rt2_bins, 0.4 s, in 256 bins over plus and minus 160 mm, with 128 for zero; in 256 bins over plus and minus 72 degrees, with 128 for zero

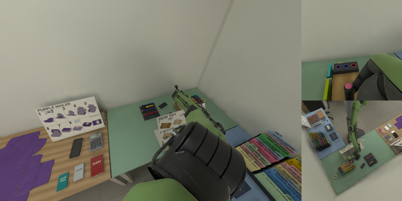R 313 -785 188, 33 -48 -81, -79 -61 4, 5, tips 15 32 124, 16 59 126, 7 45 63, -10 43 56. Base. Head -49 46. Camera 103 -61 857, 46 -52 -72, -75 -66 0

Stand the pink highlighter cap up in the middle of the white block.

0 128 128 95 128 128 128 255 128 128 128 128 128 128 128 128 128 128 128 128 128 128 128 128 128
